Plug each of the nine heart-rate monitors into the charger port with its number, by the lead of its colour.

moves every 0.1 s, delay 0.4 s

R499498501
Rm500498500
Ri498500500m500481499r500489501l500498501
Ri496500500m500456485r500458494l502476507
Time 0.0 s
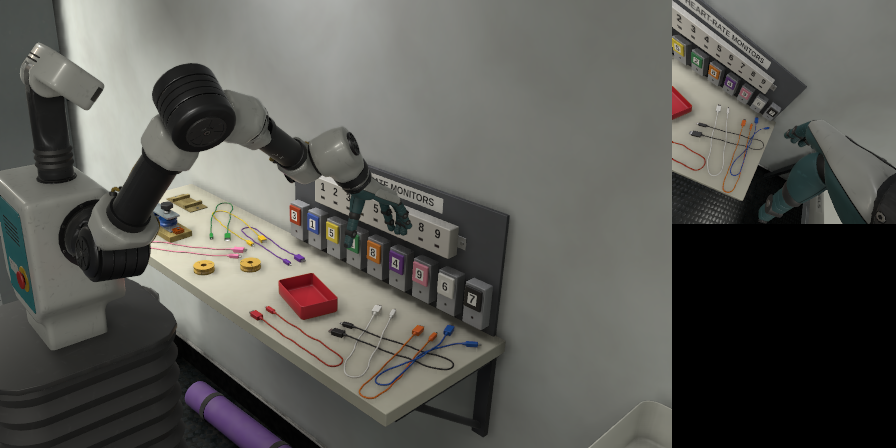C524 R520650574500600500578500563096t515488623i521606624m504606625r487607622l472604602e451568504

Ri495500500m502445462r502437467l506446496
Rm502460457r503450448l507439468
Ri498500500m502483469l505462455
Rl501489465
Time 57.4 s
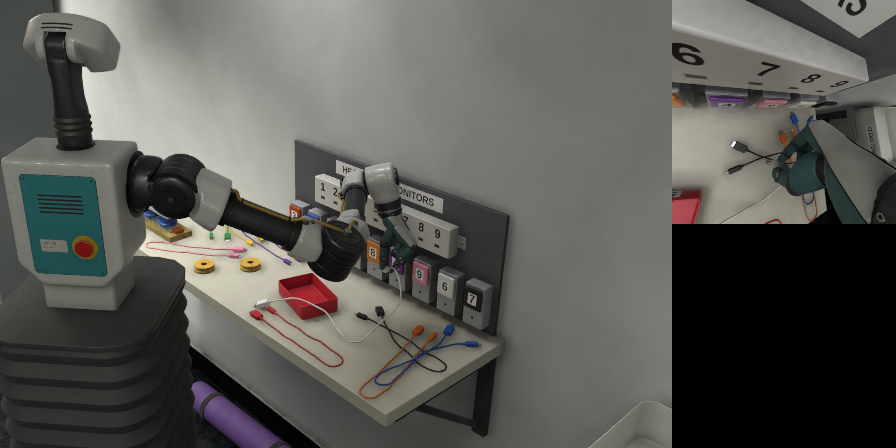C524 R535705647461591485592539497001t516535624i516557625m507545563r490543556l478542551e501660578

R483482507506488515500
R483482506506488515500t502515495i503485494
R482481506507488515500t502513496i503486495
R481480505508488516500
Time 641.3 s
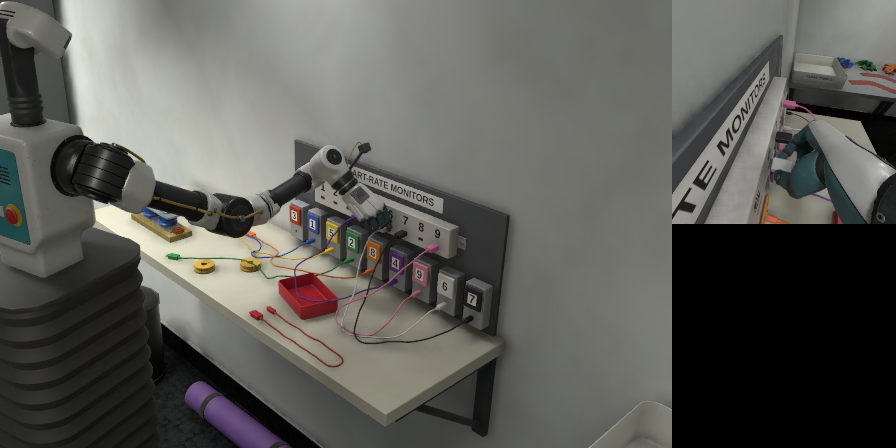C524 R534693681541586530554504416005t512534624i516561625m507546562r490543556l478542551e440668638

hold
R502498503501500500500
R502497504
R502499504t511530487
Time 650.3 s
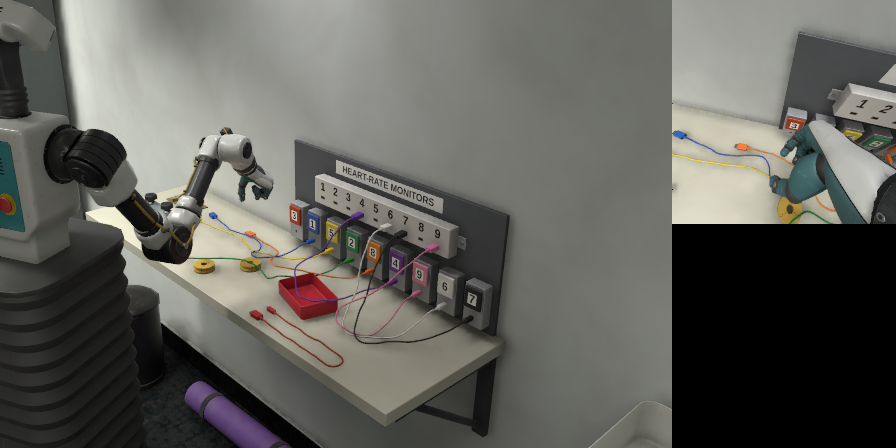C524 R442696736468590529583513554018t515523624i515570625m506543574r490540566l479539559e400693652

R500538534509489498500
R501541534508492500500
R503541533507496501500
R504540530505500501500
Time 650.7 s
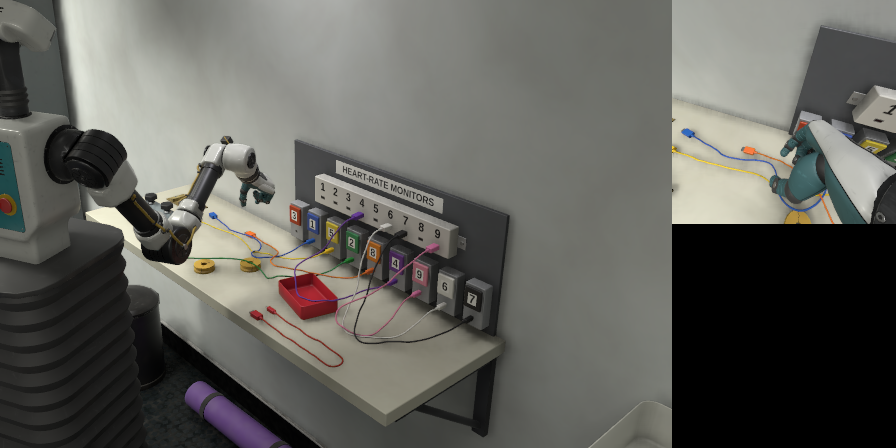C524 R441704744466589530577507564018t515523624i515570625m506543574r490540566l479539559e399693652

R504532523503502501500
R503524516502503501500
R502512508
hold
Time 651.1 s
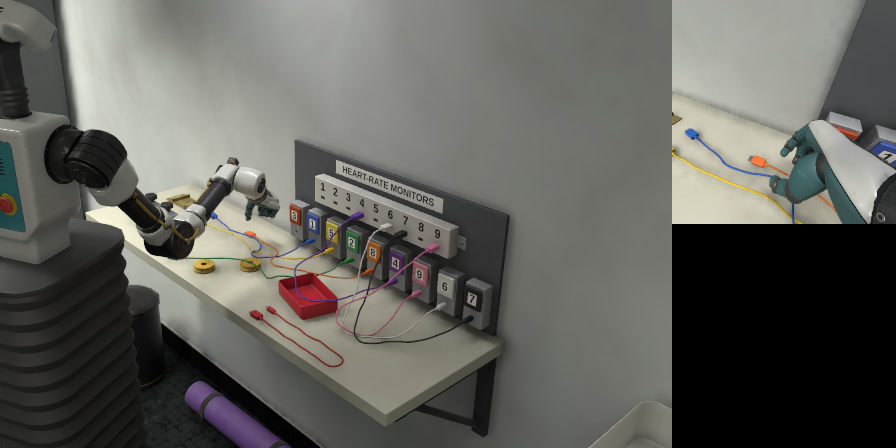C524 R442720758463586535570501572018t515523624i515570625m506543574r490540566l479539559e400691655

hold
hold
hold
hold
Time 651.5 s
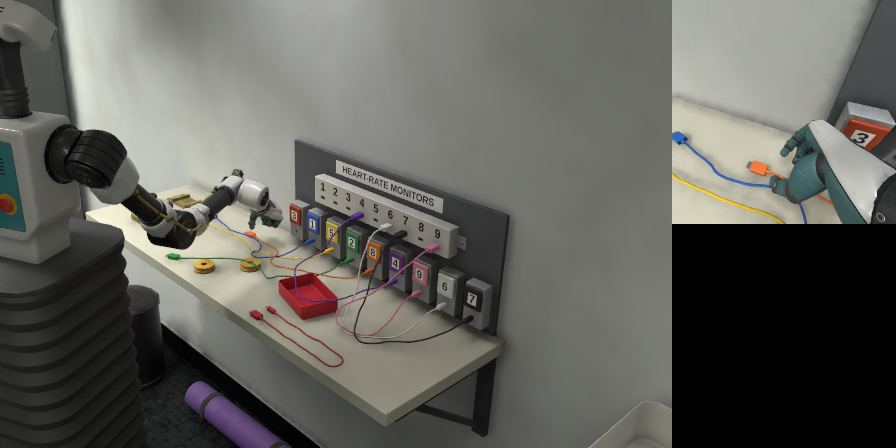C524 R444729764463585538572500570018t515523624i515570625m506543574r490540566l479539559e401686660

R499498500
R499498501
hold
R499499500
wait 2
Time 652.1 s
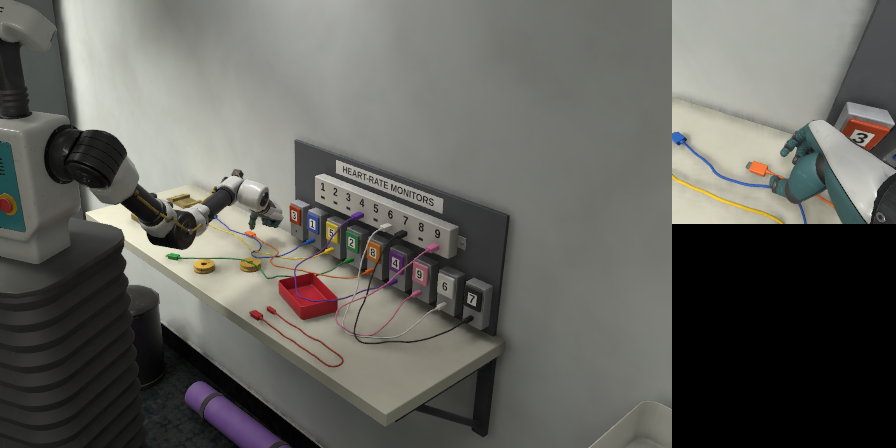C524 R444729764463585538572500570018t515523624i515570625m506543574r490540566l479539559e401686660

hold
R492501506t500504499i500497499
R485506513t501509498i501491498m500500498r500500498l500500499
R481511517t500504499i500496499m500501500r500500499l500499500
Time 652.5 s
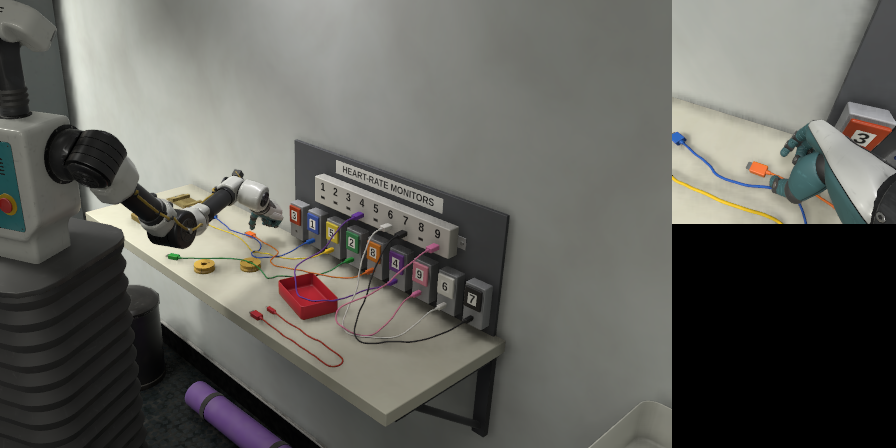C524 R444730764463585538572500570018t515523624i515570625m506543574r490540566l479539559e401686661

R483514514t501508498i501492498m500500498r500500498l500500499
R489515509t499496501i499504501m500500501r500500501l500500501
R494515503t500502500i500499500m500499500r499500500l500501500
R499512500t499495502i499505502m500500502r500500501l500500501
R499510499r500500501
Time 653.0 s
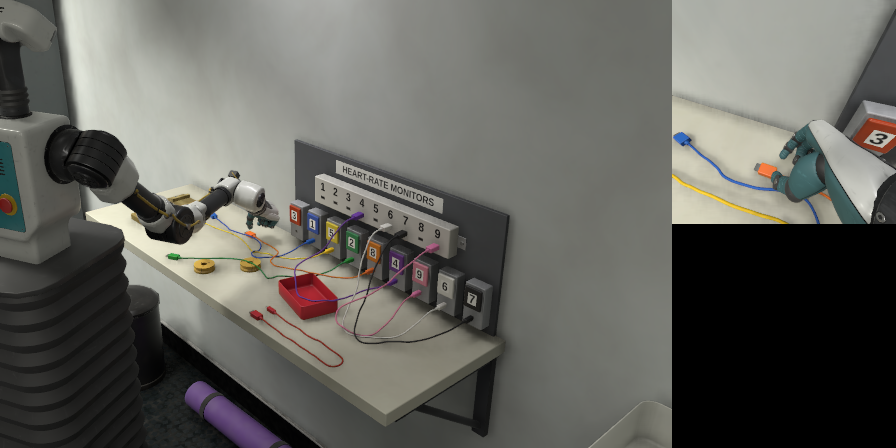C524 R440732768463585538572500570009t516529623i516564624m506543573r490540565l479539559e399684664

R499505499
hold
Rt500499500
hold
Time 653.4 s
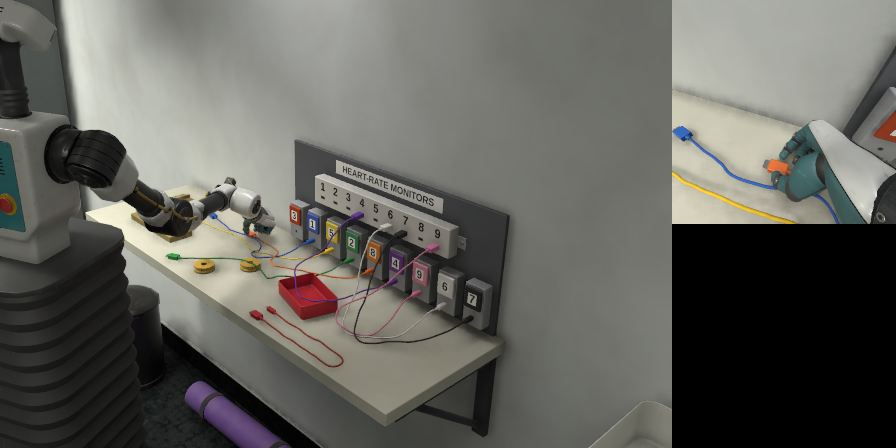C524 R437739771463585538572500570010t515529624i516565625m506543574r490540565l479539559e398681668

Rt499498500
Rt499505500i500494500
R499498499
Ri500493500
R499498500t499505500i500493500
Rt500506498i501493498m500500499
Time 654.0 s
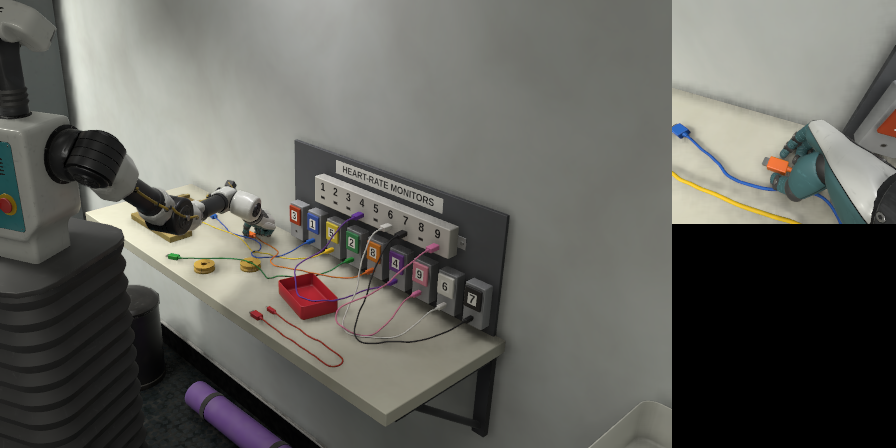C524 R437740771463585538572500570014t516527624i515568626m506543575r490540566l479539560e398680668

Rt501520494i503480493m500500497r500500498l500500498
Rt503531488i506470486r500500497l501500497
Rt502523492i504478491m500500497r500500497
Rt501517495i503483494m500500497r500500497l501501497
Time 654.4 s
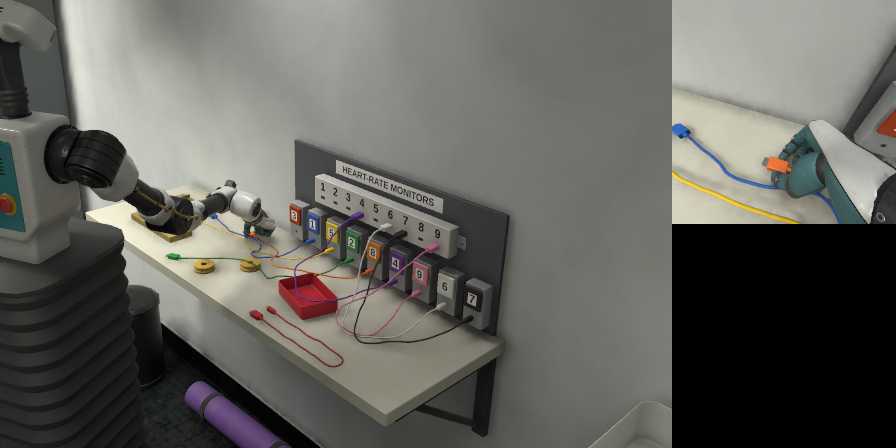C524 R438740771463585538572500570007t515530625i515562626m506543575r490540566l479539560e398680668

Rm500500497r500500497
Rm500500497r500500497l500500498
Rm500500497r500500497l500500498
hold
Rm500500497r500501497l500501498
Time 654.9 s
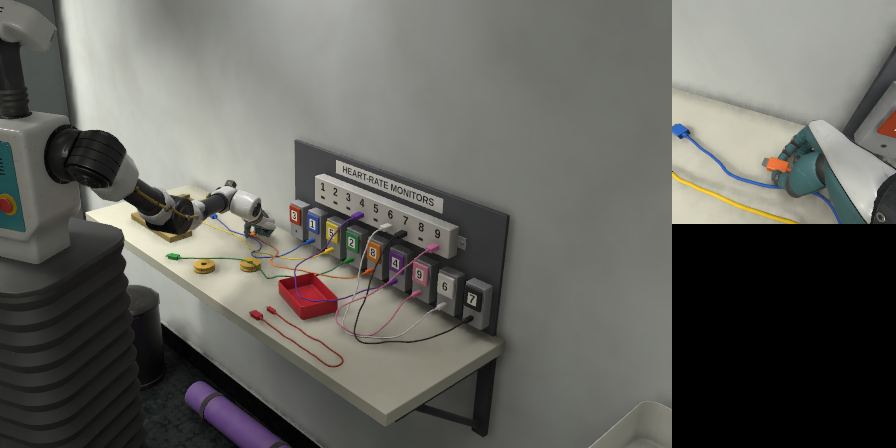C524 R438740771463585538572500570005t515532625i516560626m506544571r490540563l479539556e398680668

hold
Rm500500497l500501498
Rr499501499
hold
Rm500501499r500501499l500501499
hold
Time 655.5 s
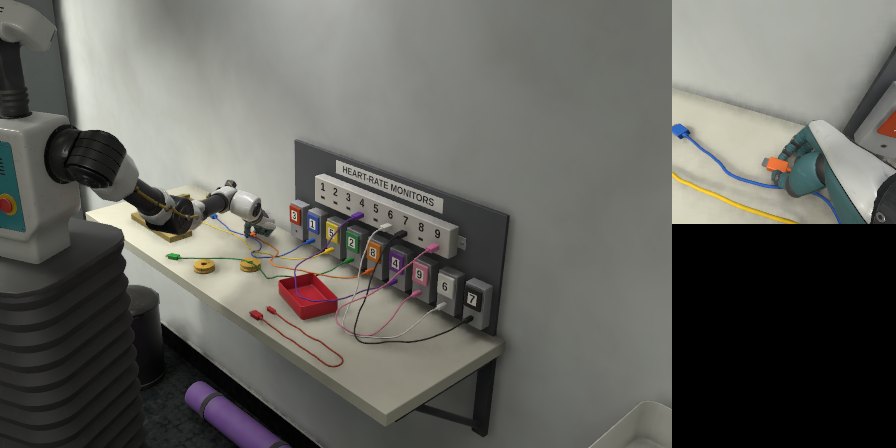C524 R438740771463585538572500570005t515532625i516560626m507544565r490541557l478541552e398680668

hold
R499486494498499500500r499502499
R499473488496498501500
R502459480495498502500
R505454475494499503500t502521493i504480492
R509451470493501502500t502524491i504477490
R511452467493503502500t503527490i504474489
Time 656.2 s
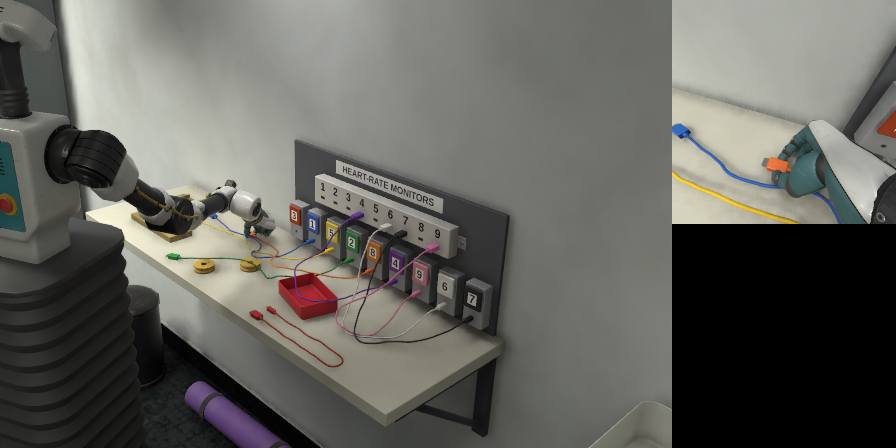C524 R437739771463585537572501570006t515532625i516560626m507545563r490542556l478542551e398681668

R515455464494505502500t505530488i502471486
R518457462494506502500t507532486i503468484
R521460462491508502500t507534485
R522463463488510503500
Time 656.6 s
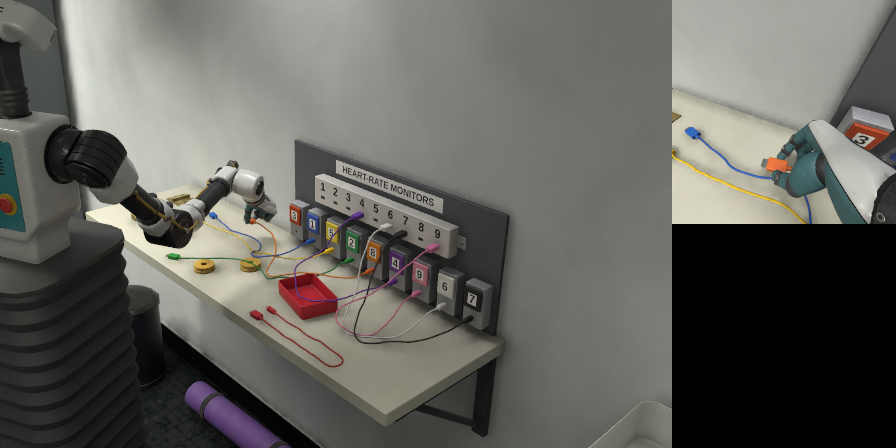C524 R440723761460587530571508570005t514532625i519560626m507545563r489543555l478542550e399687661

R523467465486512504500i506467483
R522472467485513505500
R521477471485514506500
R519480473487514505500
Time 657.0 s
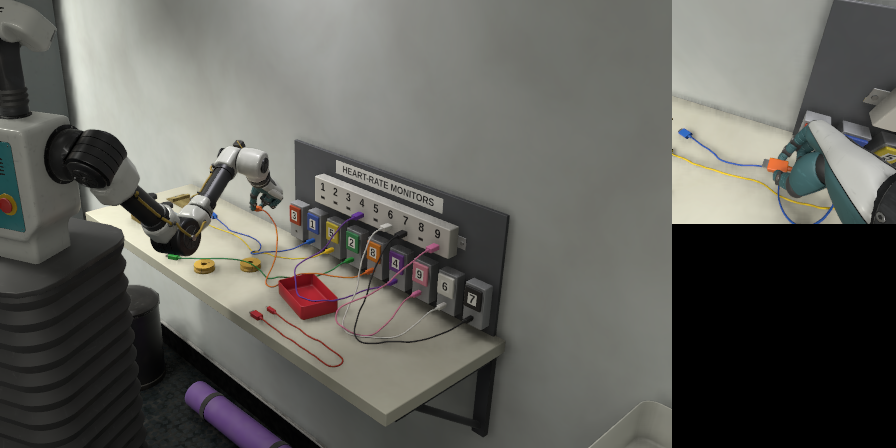C524 R447706746460588526576516562005t513532624i516560626m507545563r489543555l478542550e405689655

R519482473492515501500
R518482472498515496500t507531487i505470486m500500499
R515485475503515492500t506523492i503478491
R511488479506514489500t505517495i502483494
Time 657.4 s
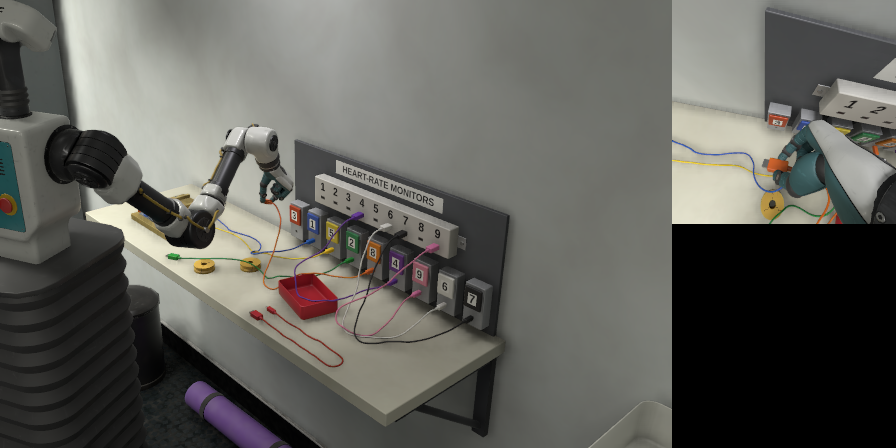C524 R456695733458589516584532543005t513532624i516560626m507545563r489543555l478542550e414683656

R508491482507514488500t504519494i503482494
R510491481507515488500t502517494i503483494
R518487473506516490500
R528483463504516491500t500517495
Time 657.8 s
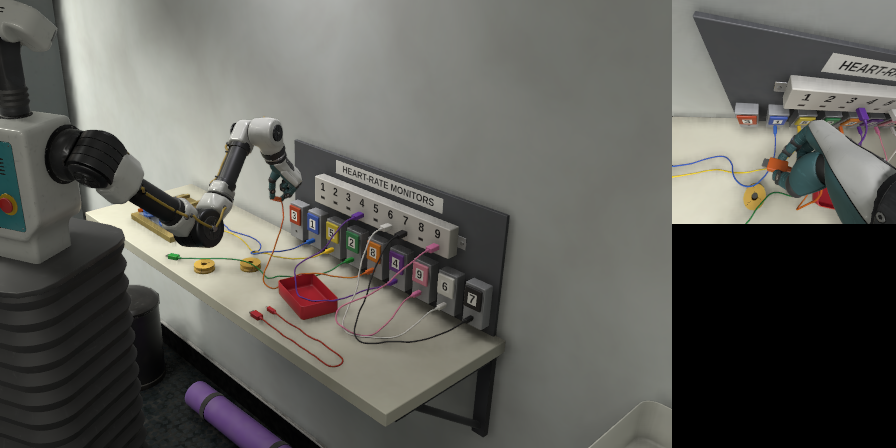C524 R463689722465591520592531523005t515532625i515560626m507545562r489543555l478542550e419683652

R534483457501516493500
R536484456499515495500
R537486458495513499500
R538488459492510502500
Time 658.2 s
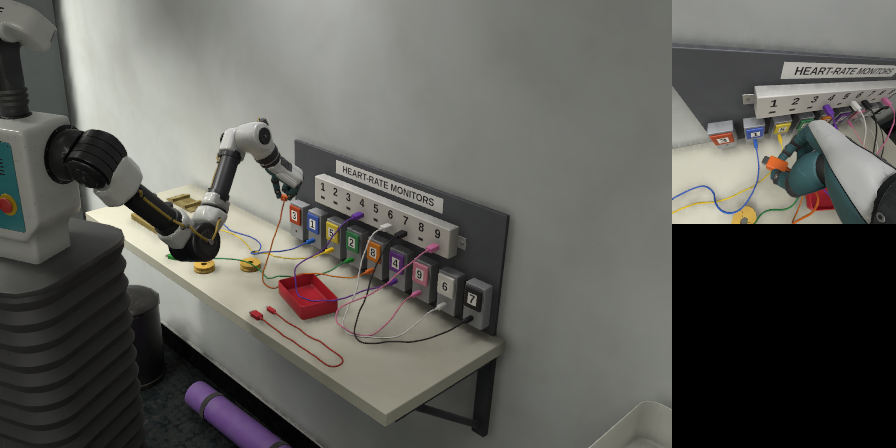C524 R469686715485593534599514505006t517532625i515560626m507545562r489543555l478542550e418689644

R538490461493509498500
R538492461496509491500
R538495461497510486500
R539497460498511485500
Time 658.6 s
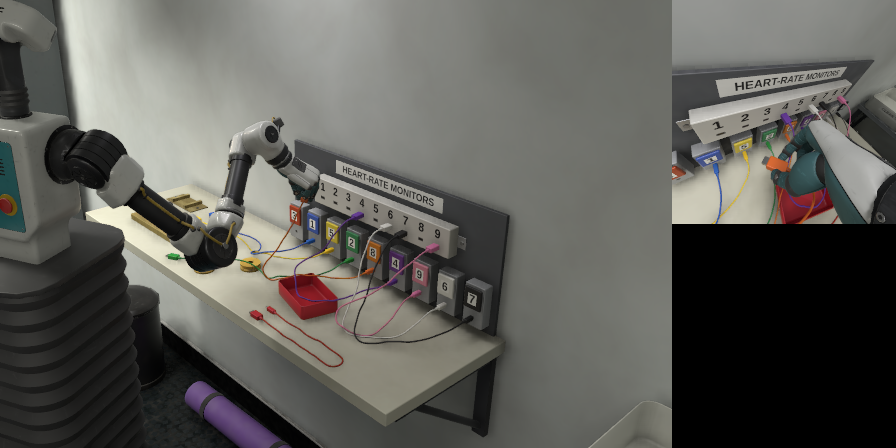C524 R484680697498594535599507485006t517532625i515560626m507545562r489543555l478542550e431685629

R540500462499513487500
R541503463500514489500
R542506466502516492500
R543509468504517494500t499517495
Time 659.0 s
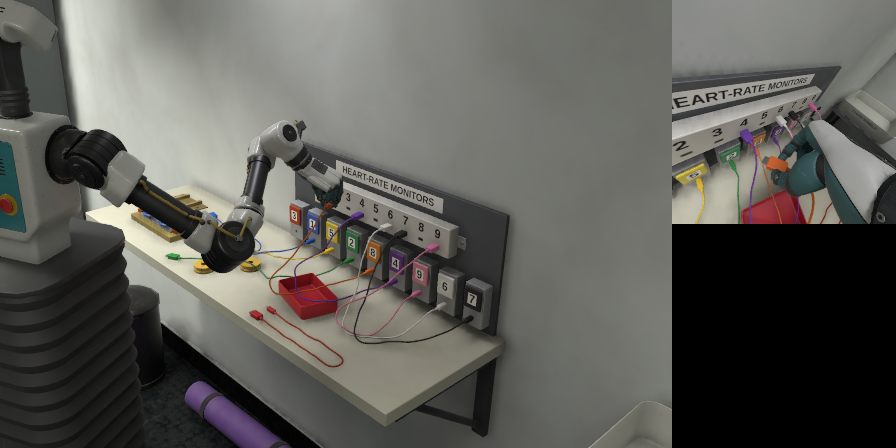C524 R501678681511596527596497472006t517532625i515560626m507545562r489543555l478542550e442676613

R542513472508517497500
R540516476510517499500t500520493i504479492
R537519480513515500500t502523491i505476490
R534521485514513501500t503527490i505473488
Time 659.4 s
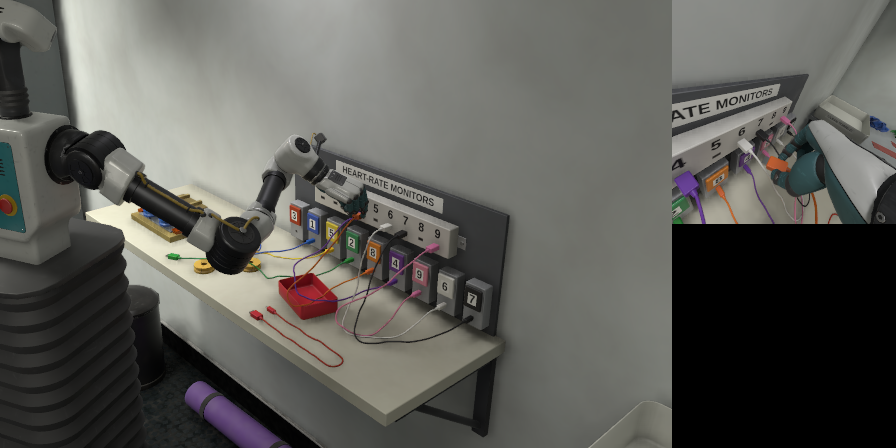C524 R518679666530593523587483454006t517532625i515560626m507545562r489543555l478542550e448667598

R526520490512509501500t503529488i506470486
R517516495510506501500t504532486i507468484
R508509499t504533485i507466483
R502501500502501500500t503526490i505473488
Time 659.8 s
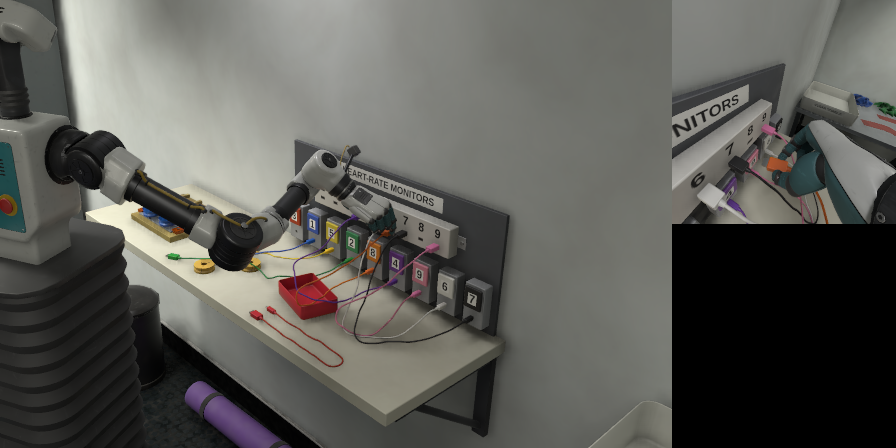C524 R536686656537589528574489434005t515532625i515560626m507545562r489543555l478542550e449665597

Rt502518494i504481493
R498498500t502516495i503482494
hold
Ri501482493
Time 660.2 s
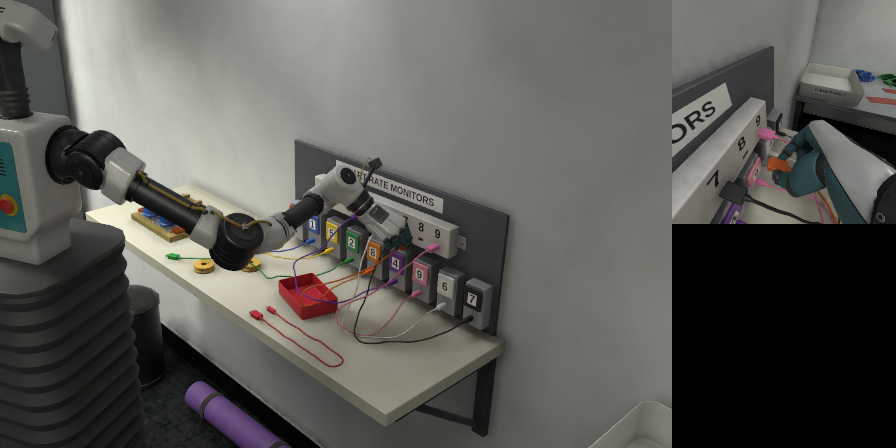C524 R544693653539585536568500426005t515533625i515560626m507545562r489543555l478542550e448666600

hold
hold
hold
R503499505502502497500
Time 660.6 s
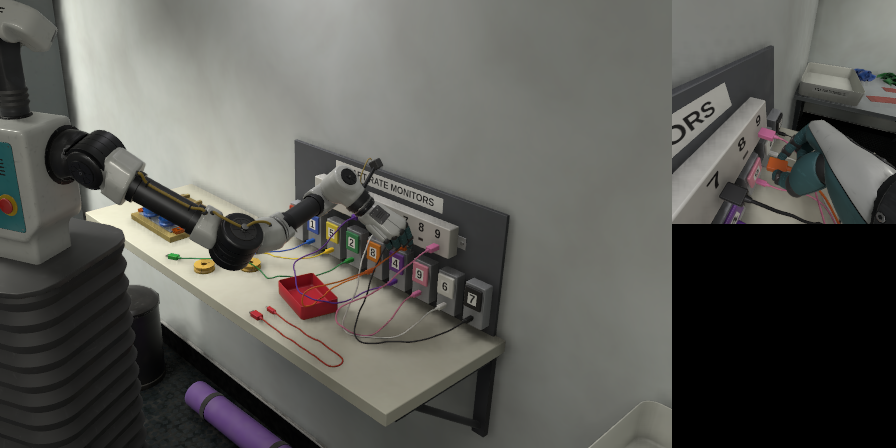C524 R544693653539585536567500426006t515532625i516561626m507545562r489543555l478542550e448666601

R508500509505504495500
R511501512505503495500
R510499510
R507499508
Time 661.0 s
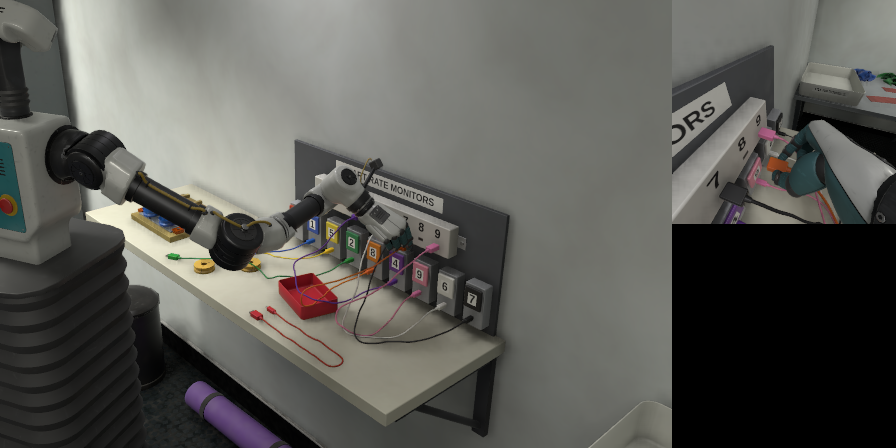C524 R544693653539585536567500426006t515532625i515560626m507545562r489543555l478542550e448666601

R504498505500501499500
R502498503500502500500
R502497503501503500500
R502498504501505501500
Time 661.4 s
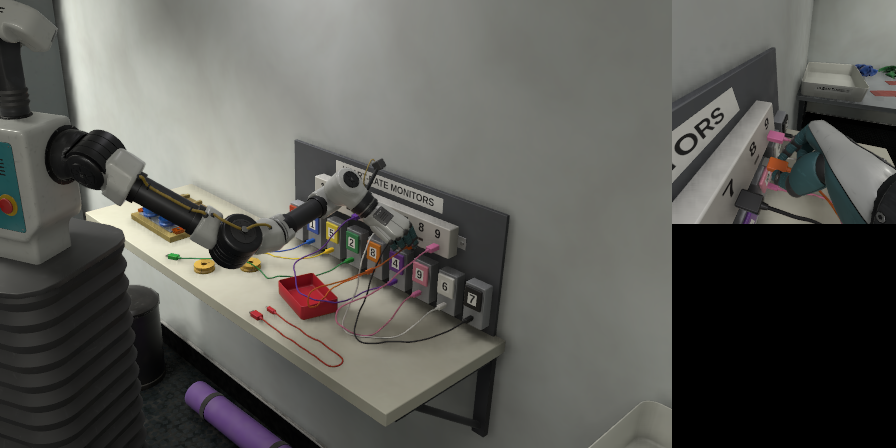C524 R549694657545581539565501424006t515532625i515560626m507545562r489543555l478542550e447670609

R501498504501506501500t503519494i503481493
R501498504t505522492i504478491
Rt506525491i505475490
Rt506528489i505472488
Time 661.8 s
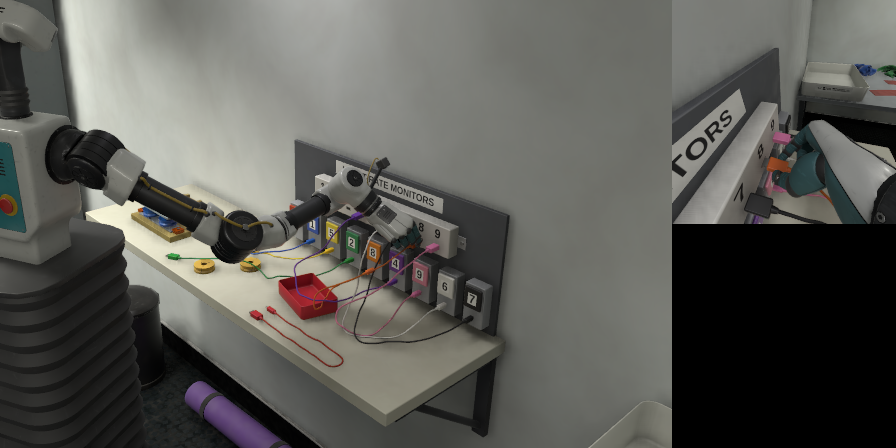C524 R551694659545581538563501422006t514532625i515560626m507545562r489543555l478542550e447670615

Rt507531487i506469485
Rt508533485i507467483
hold
R500498503500501500500
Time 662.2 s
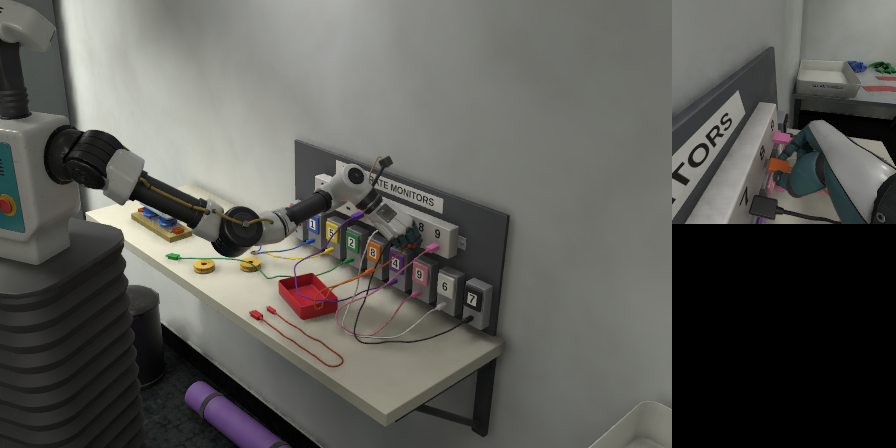C524 R551694660546581536559502419005t512532624i515560626m507545562r489543555l478542550e446669620

R501496504500502501500
R501496505500502502500
R502498505500502503500
R502500505500503503500
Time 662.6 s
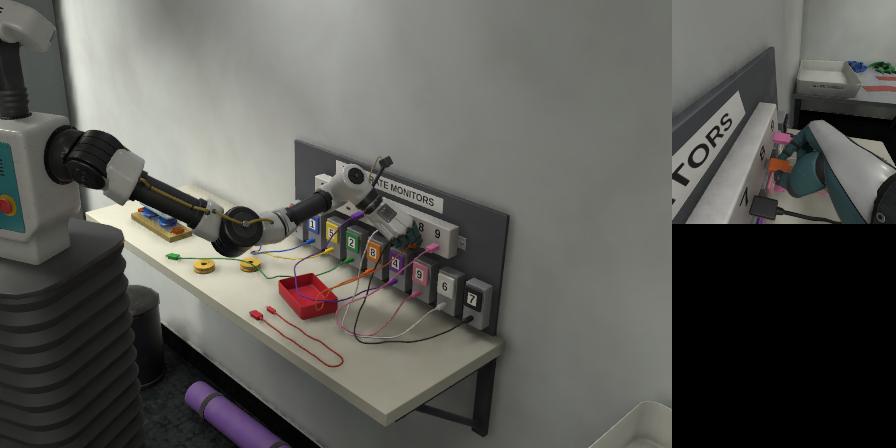C524 R551694660547581536559502419004t512533624i515560626m507545562r489543555l478542550e446669620

R502498505500503502500t510532486
R502498506500502502500
R502498505500501501500
Rt512532486
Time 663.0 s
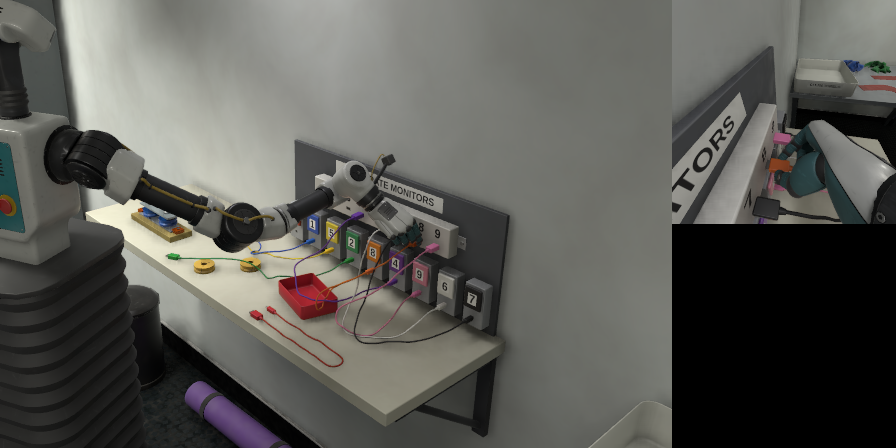C524 R551693660545582534556503417004t511533624i515560626m507545562r489543555l478542550e447668624

hold
hold
R500499502499495498500
R499499500499490496500
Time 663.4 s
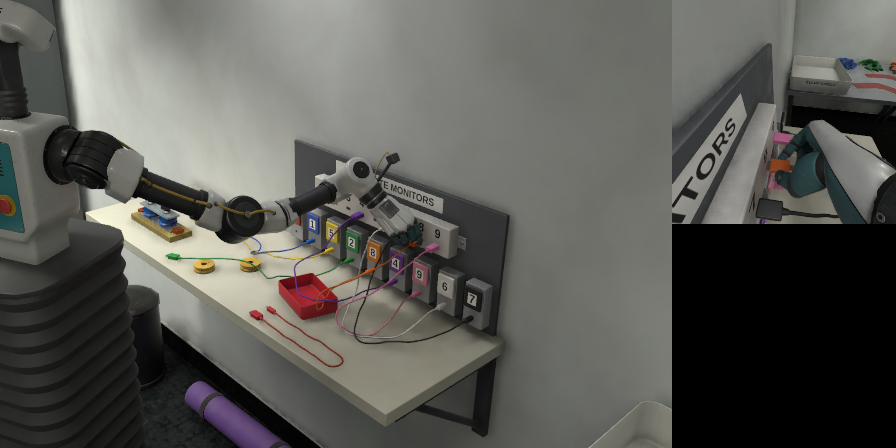C524 R552693660544584532553505416004t510534624i515560626m507545562r489543555l478542550e447666628

R499500499503491492500t513532486
R498500499508494488500
R497501500512496485500
R497501500513497484500
R498500500513497484500
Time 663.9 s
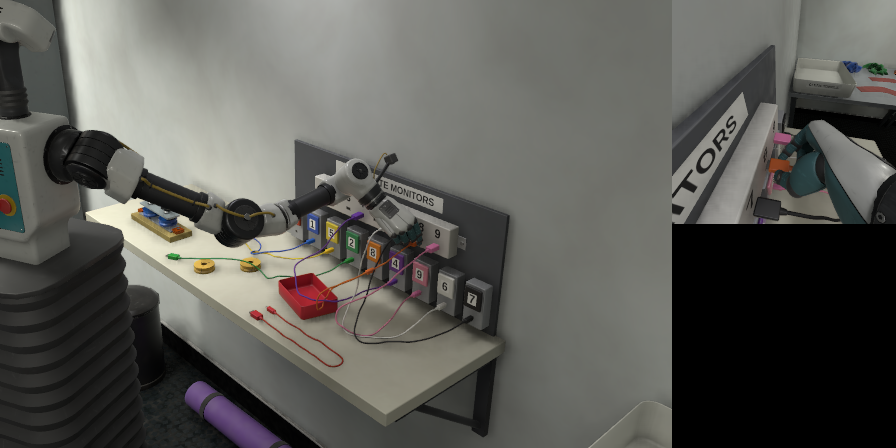C524 R552693660543584533558502419004t512533624i515560626m507545562r489543555l478542550e447667624

R498500500513497484500
R498500501513497484500
R498500501512497486500
R498499501508498490500
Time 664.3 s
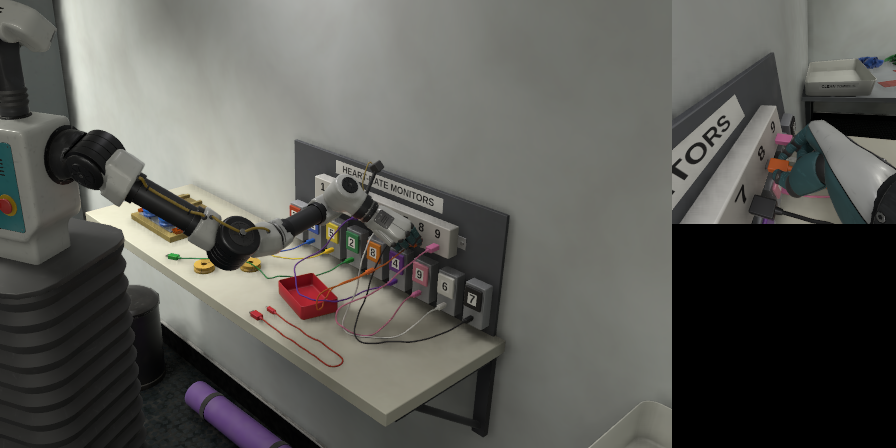C524 R551693660555570546563501423005t514533624i515560626m507545562r489543555l478542550e445672608

hold
hold
hold
R500495504501502500500
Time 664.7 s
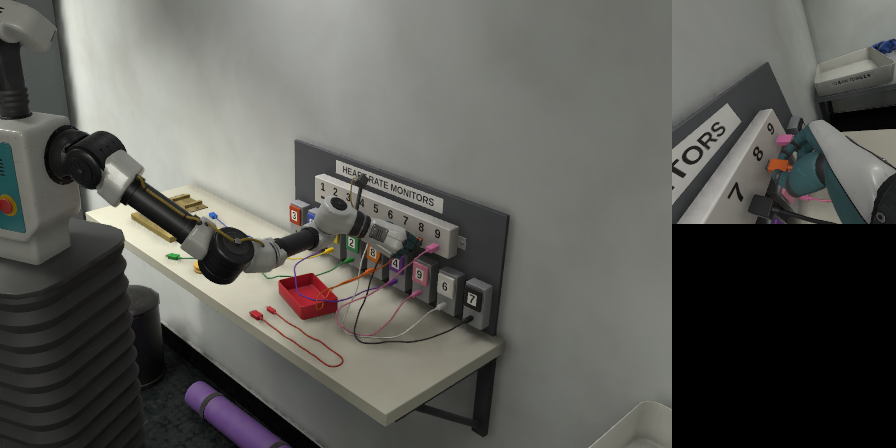C524 R551694659565549558566500425005t515533624i515560626m507545562r489543555l478542550e443674597

R502495505502504500500
R502495507502505500500
R504495507502504500500
R504494508501503500500
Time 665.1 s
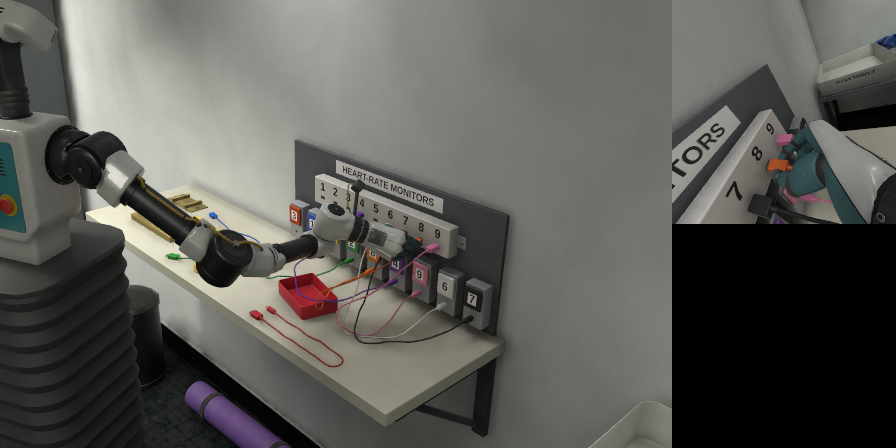C524 R551694659567545559567500425005t516533625i515560626m507545562r489543555l478542550e442674596

R504494508501502500500
R504496508
R504498507
R503500507501500499500t505533485
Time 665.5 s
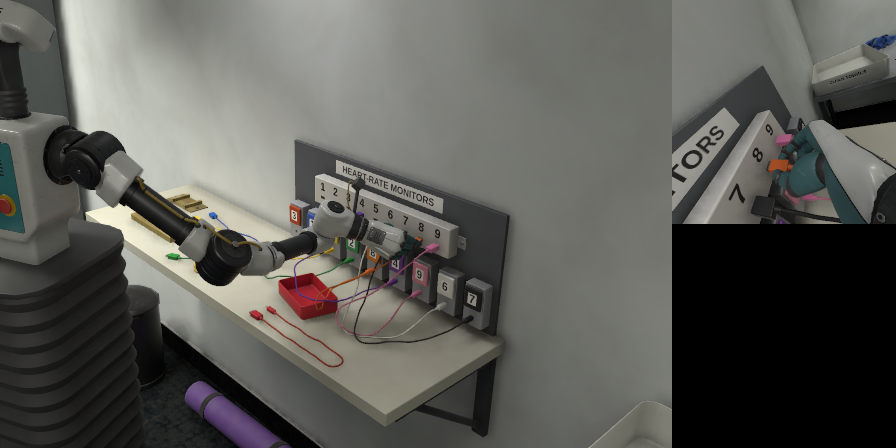C524 R551694660570545556562502422005t514533624i515560626m507545562r489543555l478542550e442676601

R503501507
R504500507501501499500
R504498506
R505496506
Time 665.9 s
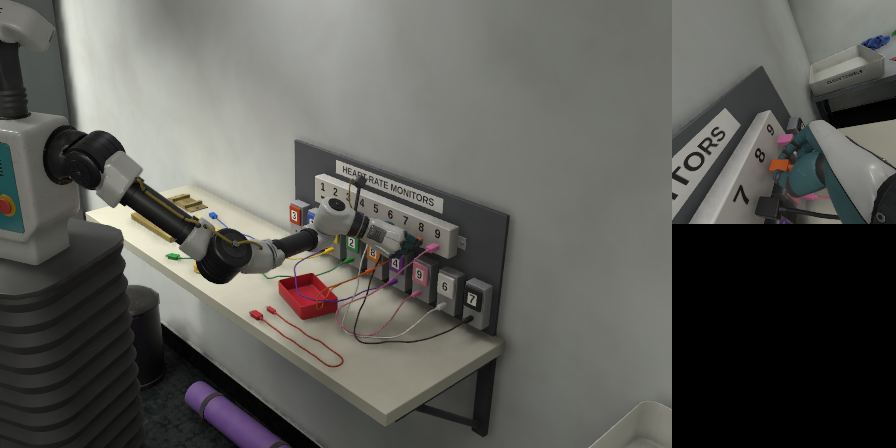C524 R552694660570546554560502420005t514533624i515560626m507545562r489543555l478542550e442676604

R505495505
R505497505
R505499505
R505501505
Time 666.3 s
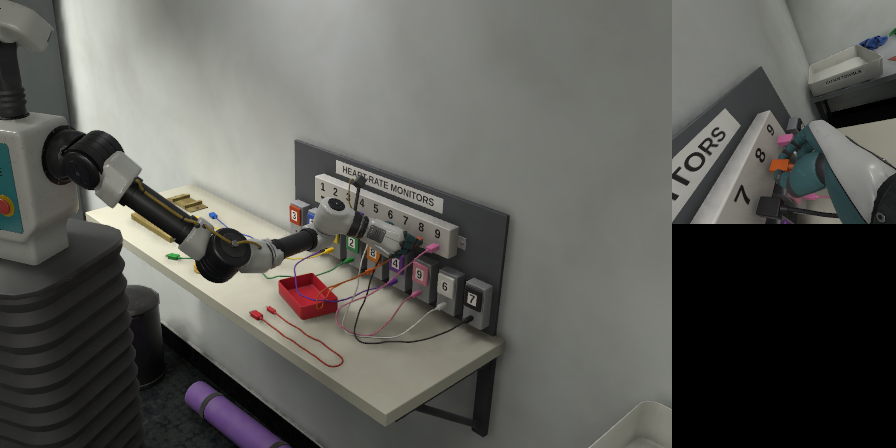C524 R552694661571545554559502419004t513534624i515561626m507545562r489543555l478542550e442677605

R505502505
R504500506
R504499506
R504498506
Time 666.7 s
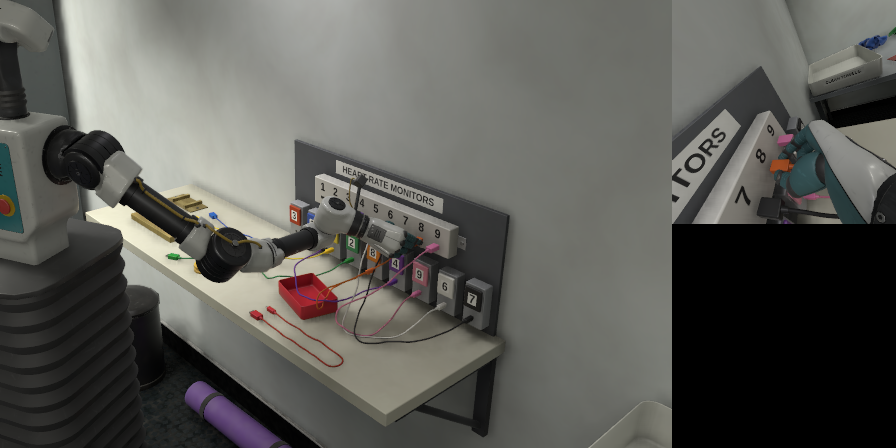C524 R552694661571545554559503419004t512533624i515560626m507545562r489543555l478542550e442677605

hold
hold
R501499502500497498500
R498499499500494498500
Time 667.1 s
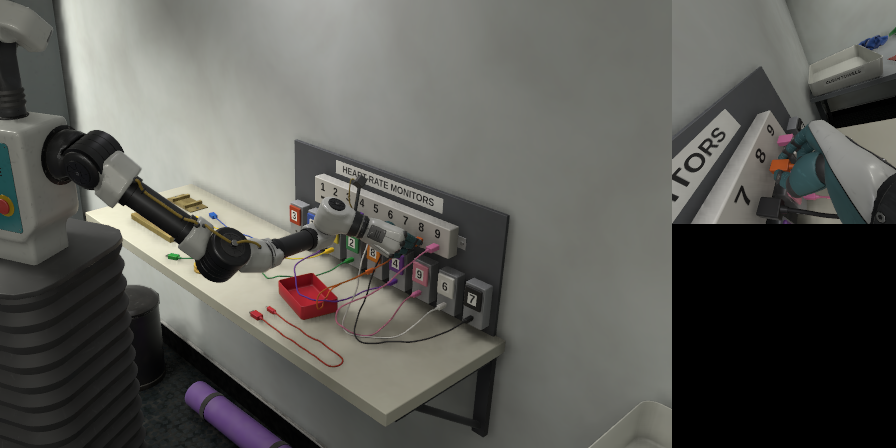C524 R552694661571545554559503419004t512534624i515561626m507545562r489543555l478542550e442677605

R498499500500494498500
R498499501500497499500
hold
hold
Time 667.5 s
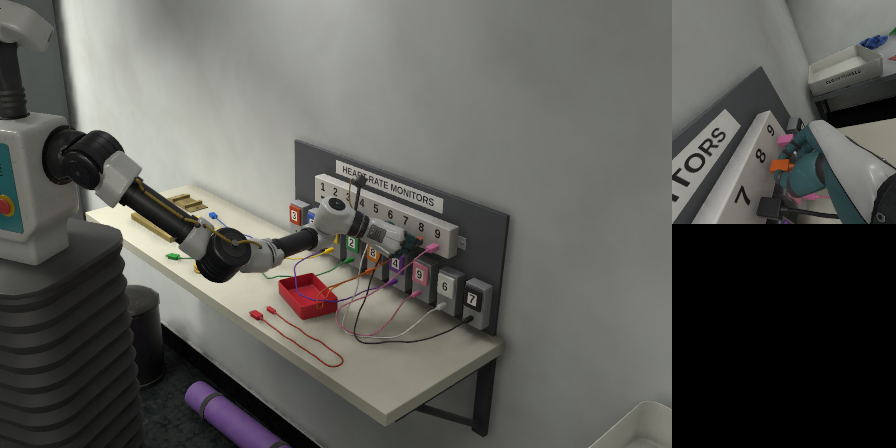C524 R552694660571545555560502420004t513534624i515561626m507545562r489543555l478542550e442676604

Rt504529488i506469485m500500501r500499501l500499501
Rt502516494i503483493m500500502r500498504l501499504
Rt501499499i500501498m500499507r500498507l501498507
Rt501493500i500507499m500499510r501498508l501499504
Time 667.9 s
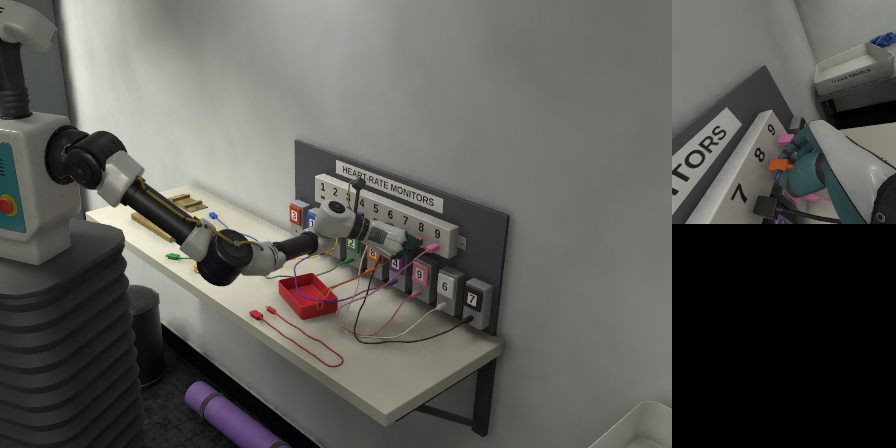C524 R552694660569544558564501423004t514533624i515561626m507545562r489543555l478542550e442675600

Rt501492501i500507500r500500504
Rt501493501m499500505r500500502l500500502
Rt500497500i500501500r500500503
hold
R499498499t500501500m500500501r500500503l500500501
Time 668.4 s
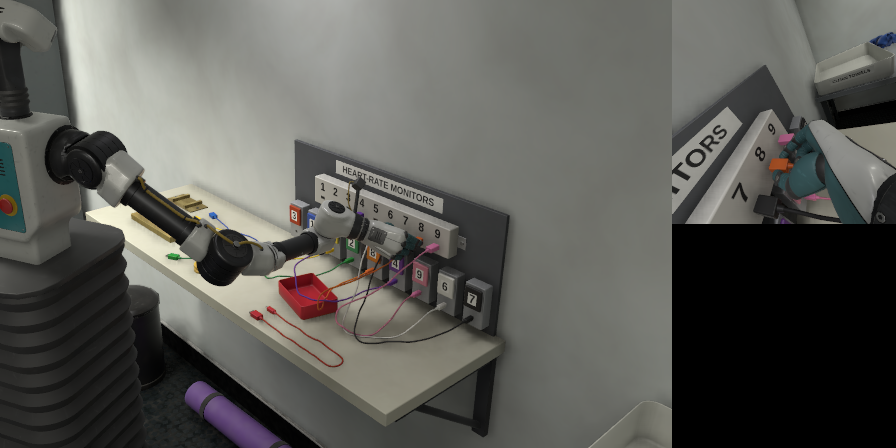C524 R552694661569544558564501423008t515531624i515564625m507544569r490541562l478540556e442675600

R499498499500499500500r500500502
hold
R499498499499499500500l501499501
R498498499499498499500
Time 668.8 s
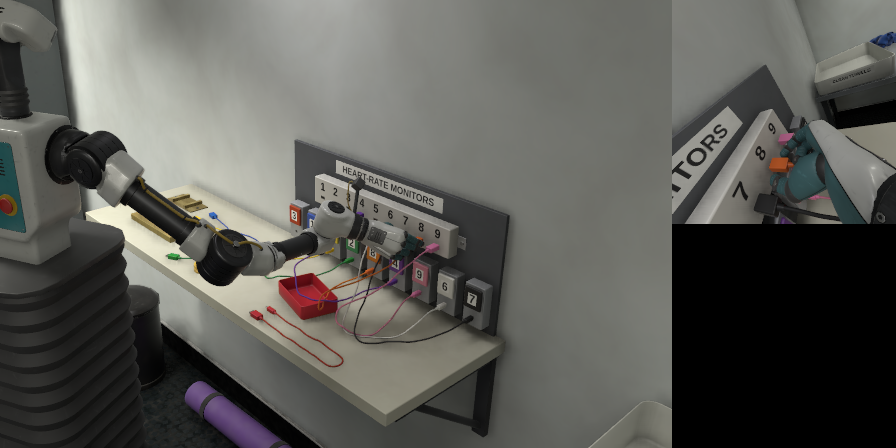C524 R551694661569544558564501423016t515525624i516568625m506544574r490540566l478540558e442675600

Rr500500499
hold
R499499499500499500500
hold
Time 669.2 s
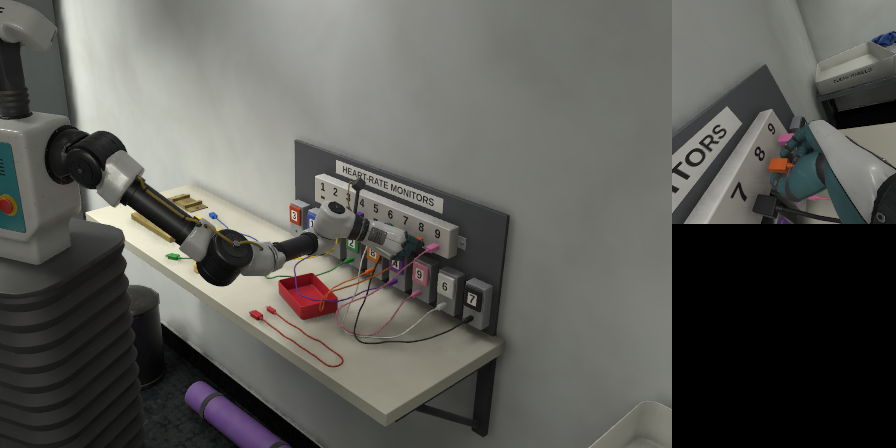C524 R551694660568544558565501424015t515526625i516568625m506543574r490540567l478540559e442675599

R499498499500499500500
R498498500
Rr499500499
hold
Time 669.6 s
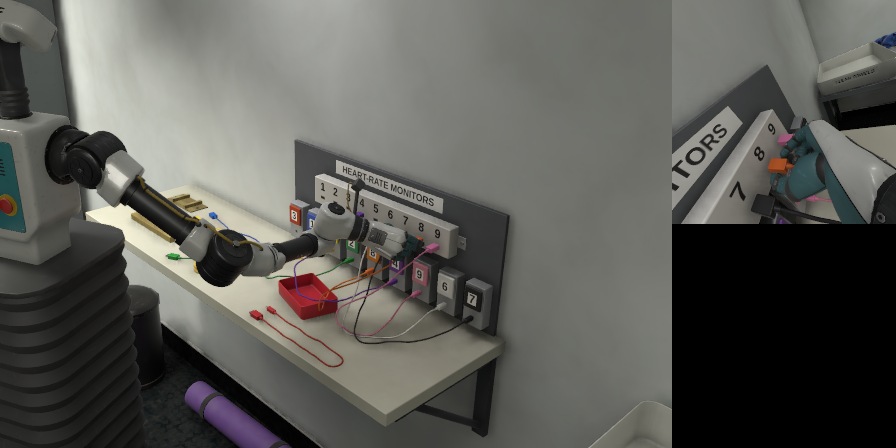C524 R551694660567544559566500425015t515526625i516568625m506543574r490540567l479539559e442674597

Rt500503500i500499500
Rt500505500i500496500
Rt500505500r501500500
Rt500505500i500496500
